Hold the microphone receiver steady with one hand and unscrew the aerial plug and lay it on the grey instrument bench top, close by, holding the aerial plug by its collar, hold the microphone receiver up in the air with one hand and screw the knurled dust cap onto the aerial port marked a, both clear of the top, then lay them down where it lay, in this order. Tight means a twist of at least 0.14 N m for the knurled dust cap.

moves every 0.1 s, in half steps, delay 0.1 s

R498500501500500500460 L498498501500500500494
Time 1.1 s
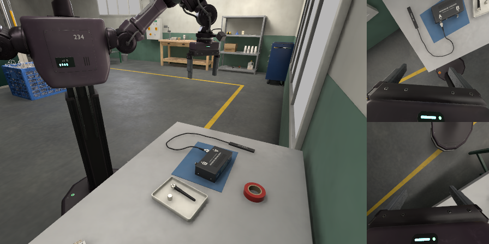C526 R352553348500600500588500548110e298469400 L523549447500600500412500452110e486469512

R497506506499490494460 L499504505496502498500
R497514511497476483460 L496514509491506496500e501512530
R495526519493456476500 L492524514484510496500e499520549
R495538528487436470500 L490532515478514494500e501536569
R506544534483426471460 L489538513474516492500e505552576
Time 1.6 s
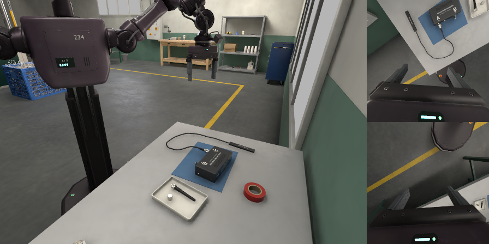C526 R352558351514599498571491569090e289475402 L522554448502600491410498457104e486472520

R513544534478426474460 L492542509476518491500
R522542534474426478460 L496546505478520490500
R530540536470426480468e462566518 L496546500480520489500
R536538539468428481500e473542521 L495544496481520488500
R542536540464430482500e484516521 L494544494483522487500
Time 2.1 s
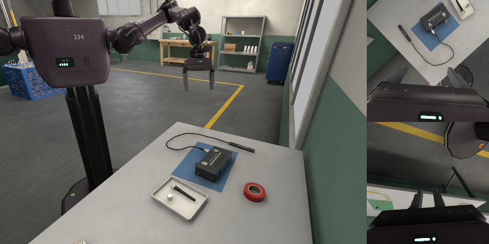C526 R358570360539592495506503600022e271496407 L520566449508595469403499475104e485486538

R546534540462434483500 L495544487486522487500
R552532542461438485500 L497544479489522488500
R558530540460440486500 L502544471493520488500
R562526538461444488500 L503542466496520489500
R567524540459446489500 L503536461498520489500
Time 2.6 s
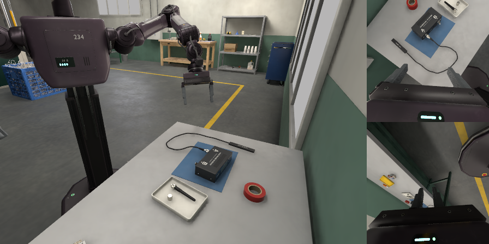C526 R373579371556582492452540578022e269501409 L520579443510590457401509495104e486491540

R571524539456448488500 L505532460503520489500
R574522540456450488500 L505528458507518492500
R576518539457454490500 L504526456508516493500
R578518538457458493500 L506524455509514495500
R580516539457460493500 L507522457510514494500e530658441
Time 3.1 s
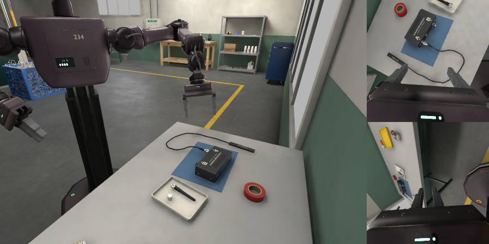C526 R394586382568573490431568526022e272528401 L522588431510591459402517514104e497508532

R583514540458462492500 L507522457511514496500e519630422
R585514539457464493500 L505516449512516497500e516588408
R586514536457464493500 L501518451515514498500e515546406
R587512538458466495500 L503514450514512496500e514512413
R587512538458470495500 L506512450515512498500e514488416
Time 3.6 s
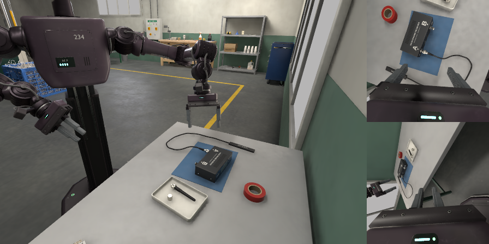C526 R419590392576564488436571472022e288559397 L524594417507595469406516529104e503537512

R589510538458470495500 L506512450516512500500e512472412
R590508536459472494500 L508510449516512500500e506464411
R592508535459474494500 L508508449514512501500e500462408
R592508535459474496500e580526490 L506508450514512501500e492462403
R595506535459476496500 L507508452516512500500e482464397
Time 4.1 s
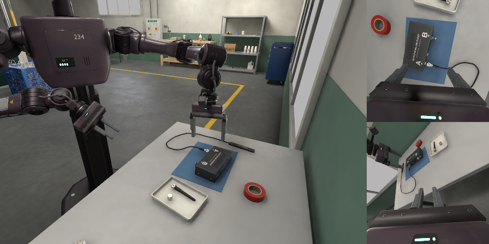C526 R445594403582555487453554430022e310575399 L526598403503598483410510543104e506530487

R595506535459478494500 L507506452516510500500e471468390
R593506532460478495500 L507506452517510502500e452466378
R581504527466482497500 L505508460515510503500e439474376
R560504520475488496500 L504502470511506503500e431486390
R538500513484492496500 L501496481506502499500
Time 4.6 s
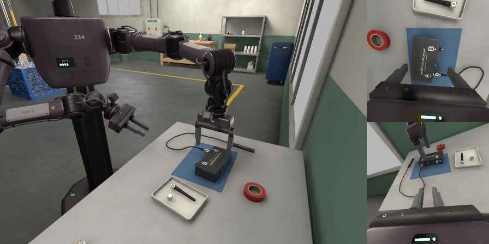C526 R470595412586548485470525408022e334578395 L529601390499600498415500552104e496521457

R515500505492496498500
L496496505
L497498506500500500500
hold
hold
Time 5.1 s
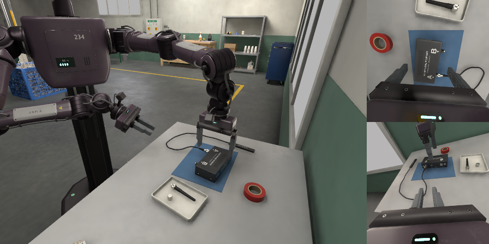C526 R474596413587546485473520406022e339577395 L530600388500600500415500553104e489520448

hold
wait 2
R497498502
R496496500
hold
R497498502
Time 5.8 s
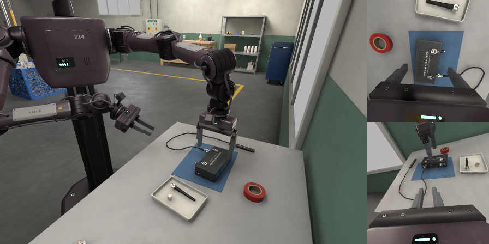C526 R474595413587546485473521406022e339577395 L530600388500600500415500553104e488520448

hold
hold
L497522506500504500500
L501544506500506500500e483522482
L503550505499506498500e484528484
L500542504499504498500e482528485
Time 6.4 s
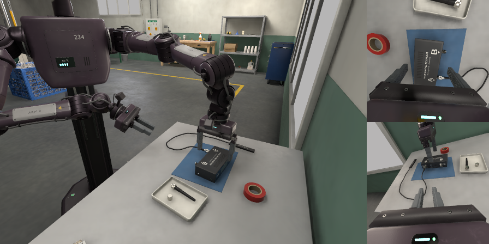C526 R473596413587546485473521406022e339577395 L531605388500600500416499555104e487522446

L496542505e482524485
L494536506e486522487
L494520506e489516493
L496504505e494508494
hold
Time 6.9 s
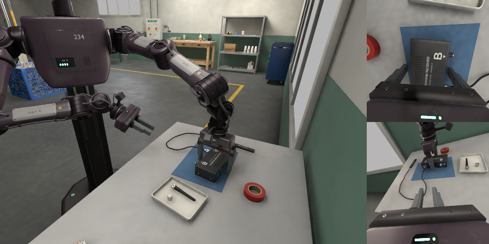C526 R473595413587546485473521406022e339577395 L531616388500600500417500556104e484527444

L494496506500500500460
L494496506500500500460
L494498506500500500460
hold
hold
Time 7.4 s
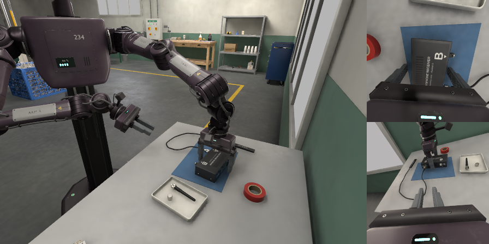C526 R473595413587546485473521406022e339577395 L532616388500600500417500556104e484528443

L493496504499500498460
L493496504499500498460
L494496506500500500490
L494496506500500500490
L493496504500500500490
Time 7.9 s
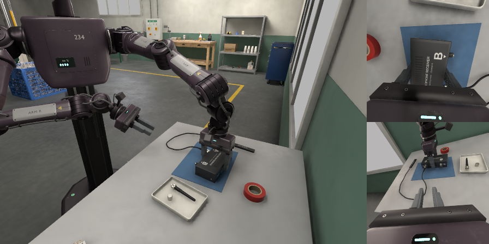C526 R474595413587546485473521406022e339577395 L532616388500600500417500556075e484527444

hold
hold
hold
L494496506
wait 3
L492478507e513482511
